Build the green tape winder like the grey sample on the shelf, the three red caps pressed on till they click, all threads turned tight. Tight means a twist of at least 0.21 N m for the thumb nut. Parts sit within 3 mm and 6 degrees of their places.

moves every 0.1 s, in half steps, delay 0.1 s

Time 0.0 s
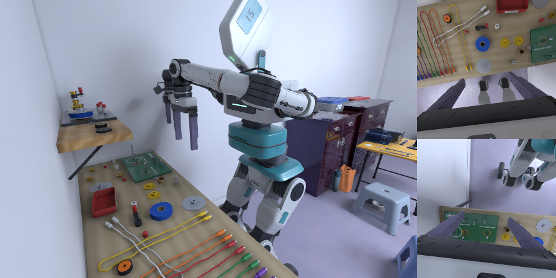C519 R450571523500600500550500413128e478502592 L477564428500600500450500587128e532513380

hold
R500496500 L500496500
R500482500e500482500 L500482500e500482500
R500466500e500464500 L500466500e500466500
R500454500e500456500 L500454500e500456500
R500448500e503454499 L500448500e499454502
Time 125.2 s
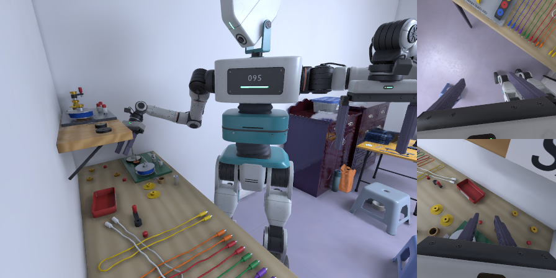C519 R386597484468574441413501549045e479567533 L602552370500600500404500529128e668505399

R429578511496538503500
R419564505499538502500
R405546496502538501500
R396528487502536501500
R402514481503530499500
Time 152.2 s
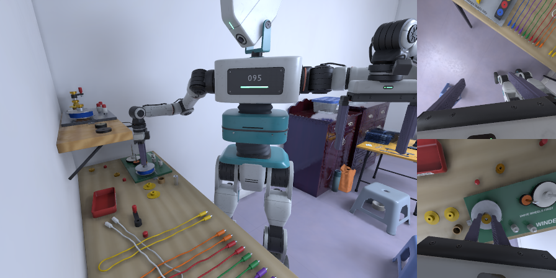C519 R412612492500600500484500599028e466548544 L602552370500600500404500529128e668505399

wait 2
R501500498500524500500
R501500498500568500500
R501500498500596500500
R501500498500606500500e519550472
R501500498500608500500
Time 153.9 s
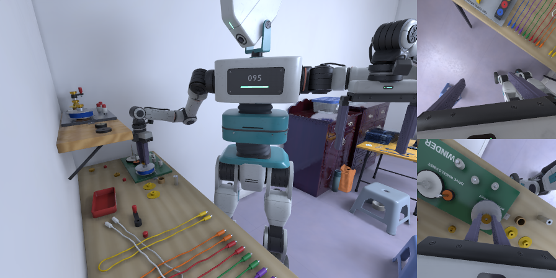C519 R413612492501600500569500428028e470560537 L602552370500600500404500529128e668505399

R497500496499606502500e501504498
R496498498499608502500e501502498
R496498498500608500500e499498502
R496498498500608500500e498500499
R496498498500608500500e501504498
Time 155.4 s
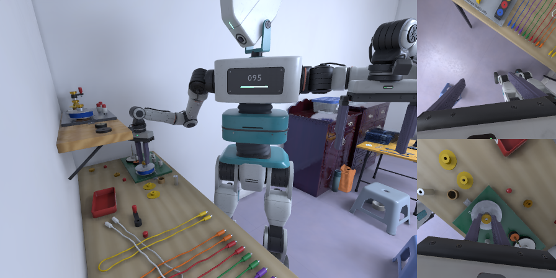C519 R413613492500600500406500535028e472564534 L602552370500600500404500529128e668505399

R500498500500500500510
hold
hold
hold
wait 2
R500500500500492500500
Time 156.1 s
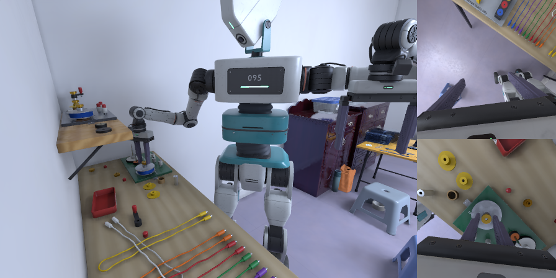C519 R412612492500600500407500535038e472564534 L602552370500600500404500529128e668505399

R500500500500456500500
R500500500500418500500
R500500500500400500500
R500500500500396500500e484450535
R500500500500396500500
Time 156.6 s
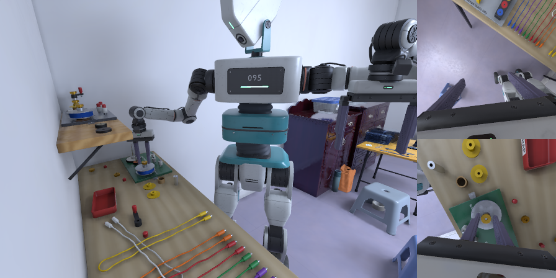C519 R412612492500600500403500474038e468555540 L602552370500600500404500529128e668505399

R500500500498398499500
R500500500498398499500e494484511
R500500500500396500500e503506499
R500500500500396500500e503504499
R500500500500398500500e502498501
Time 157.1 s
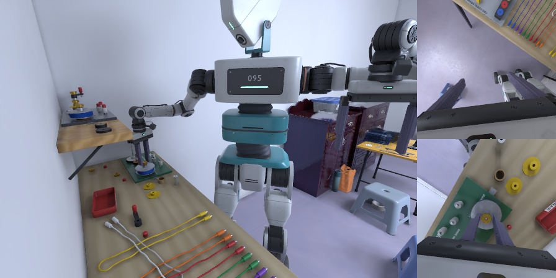C519 R412612492500600500459500409038e467551543 L602552370500600500404500529128e668505399

R500500500500398500500e502500501
R500500500500396500500e502502501
R500500500500396500500e502502501
R500500500500396500500e502502501
R500500500500396500500e499496502
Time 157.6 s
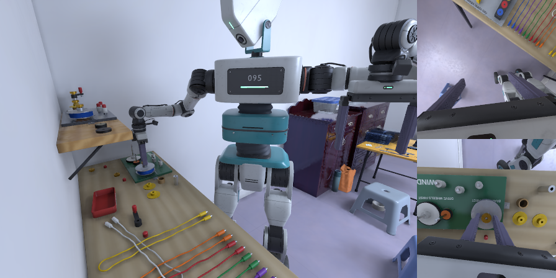C519 R412612492500600500561500421038e467551543 L602552370500600500404500529128e668505399

R500500500500396500500e500500500
R500500500500396500500e503506499
R500500500500398500500e501498503
R500500500500396500500e501498503
R500500500500396500500e501496503
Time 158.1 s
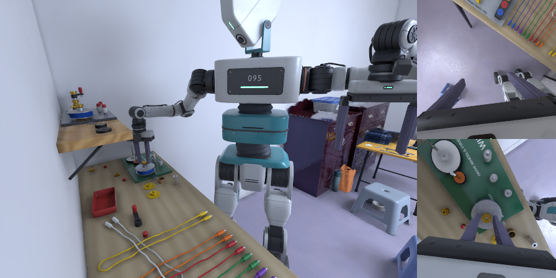C519 R412612492500600500600500507038e467550543 L602552370500600500404500529128e668505399

R500500500499396502500e502500501
R500500500499396502500e504506497
R500500500500398500500e500502500
R500500500500398500500e499498502
R500500500500396500500e500500500
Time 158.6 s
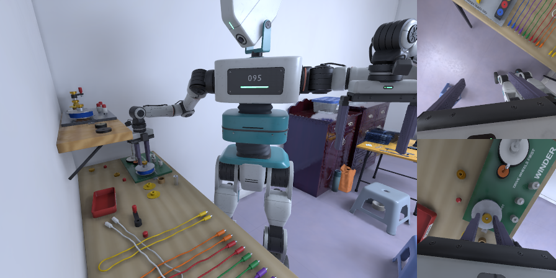C519 R412612492500600500558500581038e467551543 L602552370500600500404500529128e668505399

R500500500500400500500e499496502
R500502500500428500500
R500502500500458500500
R500500500500482500500
hold
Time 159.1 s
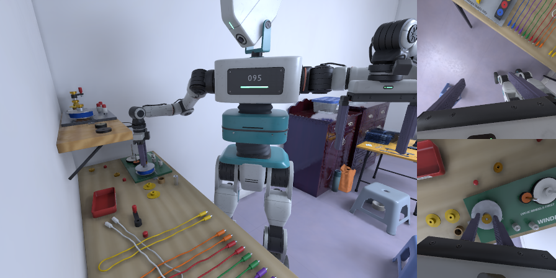C519 R412613492500600500487500599038e466548544 L602552370500600500404500529128e668505399

hold
R500500500500500500481
hold
hold
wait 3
R501500498499508502500
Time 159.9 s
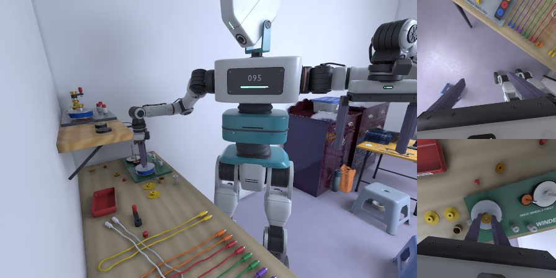C519 R412613492500600500485500599028e466548544 L602552370500600500404500529128e668505399

R500500500499544502500
R501500498498584499500
R501500498498602499500e517550473
R499500497498606499500
R499500497500606500500
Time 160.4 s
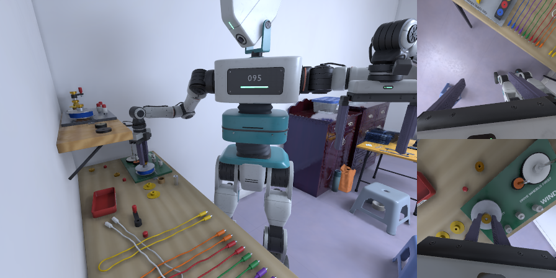C519 R412613492500600500546500589028e469557539 L602552370500600500404500529128e668505399

R499500497500606500500e509524482
R499500497500606500500e503502499
R499500497500606500500e499496502
R499500497500606500500e501502498
R499500497500606500500e501504498
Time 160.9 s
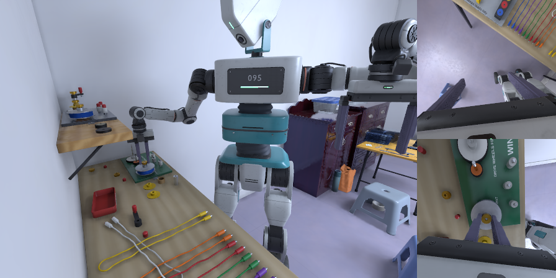C519 R413613492500600500600500509028e470560537 L602552370500600500404500529128e668505399

R499500497500606500500e499500502
R499500497500606500500e499498502
R499500497499606502500e501502498
R499500497499606502500e501504498
R499500497500606500500e499500502
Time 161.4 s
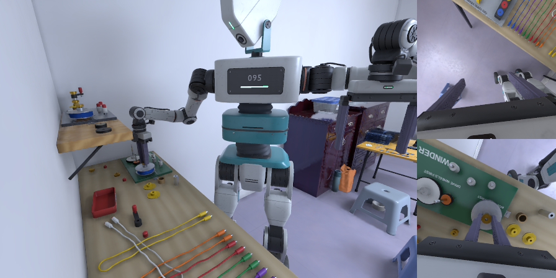C519 R413613492500600500568500427028e470560537 L602552370500600500404500529128e668505399

R498500499500606500500e497496501
R498500499500606500500e501500498
R498500499500606500500e501502498
R498500499500606500500e497500501
R498500499500606500500e497498501
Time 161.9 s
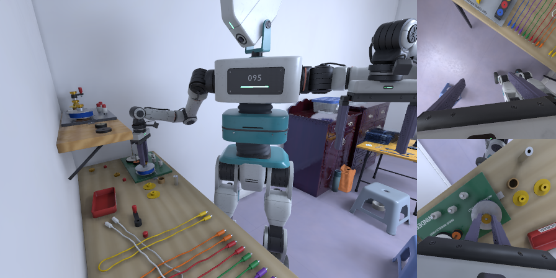C519 R413613492500600500465500406028e471561537 L602552370500600500404500529128e668505399

R498500499500606500500e499502497
R498500499500606500500e500502496
R498498499500606500500e498498499
R498498499500606500500e497498501
R498498499500606500500e501508494
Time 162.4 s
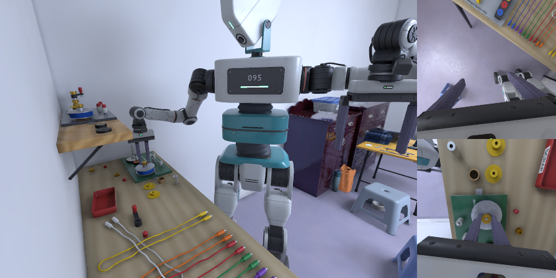C519 R413613492500600500402500479028e471561537 L602552370500600500404500529128e668505399

R498498499500598500500
R498498499500560500500
R500498500500522500500
hold
hold
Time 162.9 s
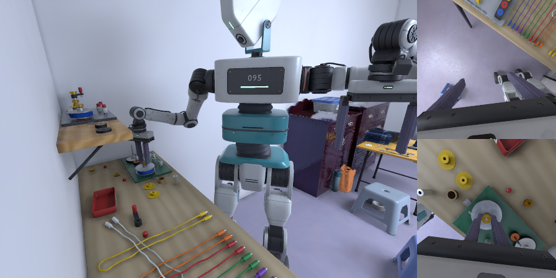C519 R413613492500600500407500536028e472565533 L602552370500600500404500529128e668505399

R500498500500500500510
hold
hold
hold
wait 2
R500502500500492500500
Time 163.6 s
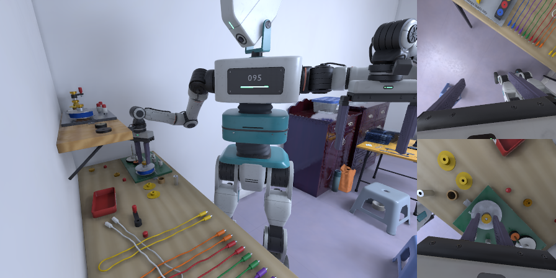C519 R413612492500600500407500536038e472565533 L602552370500600500404500529128e668505399

R500500500500456500500
R500500500500416500500e484458535
R500500500500400500500
R500500500500398500500
R500500500500396500500
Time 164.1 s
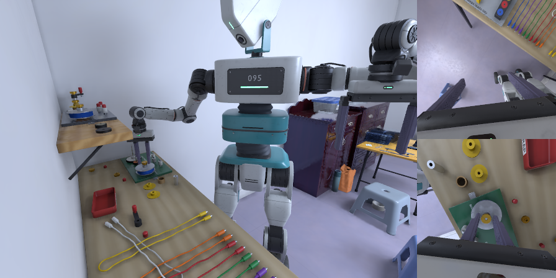C519 R413613492500600500403500475038e468555541 L602552370500600500404500529128e668505399

R500500500500396500500e491468518
R500500500498396499500e494480511
R500500500498396499500e499496502
R500500500500398500500e502508496
R500500500500398500500e500500500
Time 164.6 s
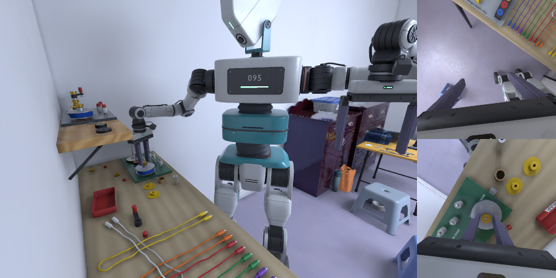C519 R412613492500600500468500405038e467551543 L602552370500600500404500529128e668505399

R500500500500396500500e500500500
R500500500500396500500e499498502
R500500500500396500500e499498502
R500500500500396500500e503504499
R500500500499396502500e502500501
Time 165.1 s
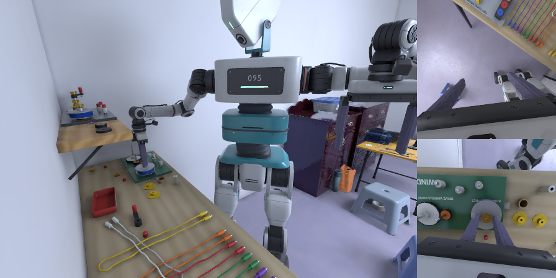C519 R412613492501600500561499421038e467551543 L602552370500600500404500529128e668505399

R500500500499396502500e501498503
R500500500502396501500e500500500
R500500500500398500500e498500499
R500500500500396500500e500500500
R500500500500396500500e501504498
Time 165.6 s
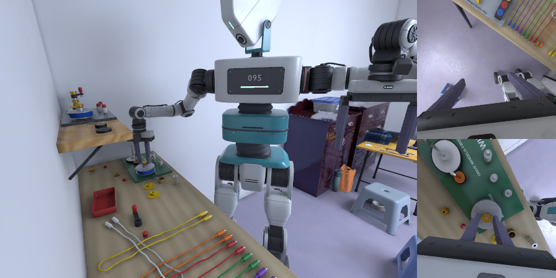C519 R412613492500600500600500507038e467551543 L602552370500600500404500529128e668505399

R500500500500396500500e499496502
R500500500500396500500e501498503
R500500500499396502500e504506497
R500500500499398502500e502500501
R500500500500398500500e500500500
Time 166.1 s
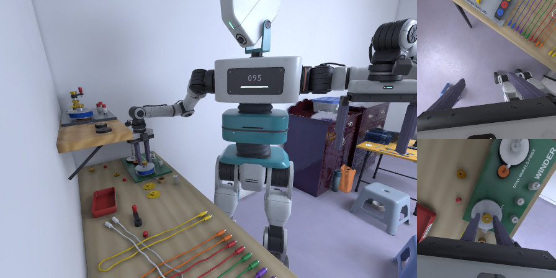C519 R412613492500600500557500582038e467551543 L602552370500600500404500529128e668505399

R500500500500402500500e496494503
R500502500500428500500e500498500
R500502500500456500500e505510496
R500502500500480500500
hold
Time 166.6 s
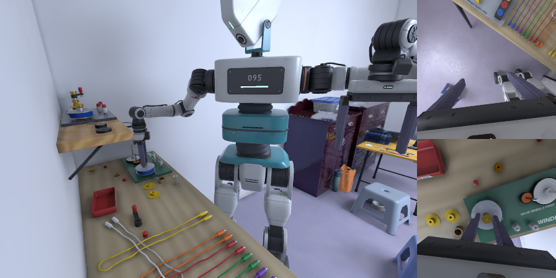C519 R412613492500600500486500599038e467551543 L602552370500600500404500529128e668505399

hold
R500500500500502500481
hold
R500500500500500500500
hold
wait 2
